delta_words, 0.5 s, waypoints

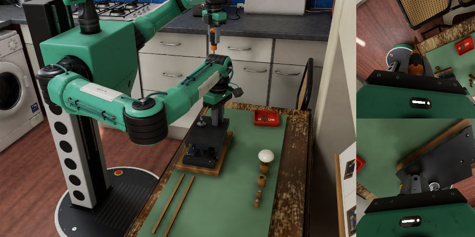R 112 613 1010, 1 100 0, -65 1 -76, 23. L 136 447 1420, 0 100 -1, 55 -1 -83, 31. Base. Camera 1469, -2 51 86, 100 5 0

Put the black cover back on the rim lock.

R left 3 down 8 away 1 tipleft 1 close 23 L right 0 tipaway 0 close 31 B500500499
